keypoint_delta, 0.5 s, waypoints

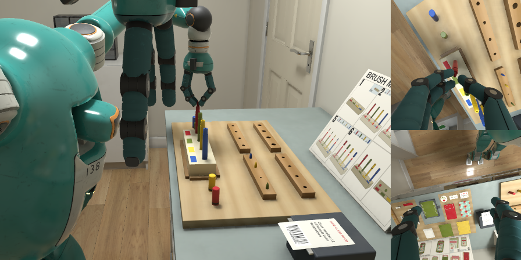R -44 120 336, 0 100 0, 4 0 100, 126, tips 0 -75 146, 12 74 147, -12 74 147. L 12 324 1039, 0 100 0, 91 0 -42, 4, tips 0 12 145, 12 -11 147, -12 -8 145. Base. Camera 493, 1 37 93, 100 -1 0

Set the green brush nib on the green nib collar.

R500500500501499500501500500 L503475495519500492481500509t500510501i500490500m500488501 B501500500
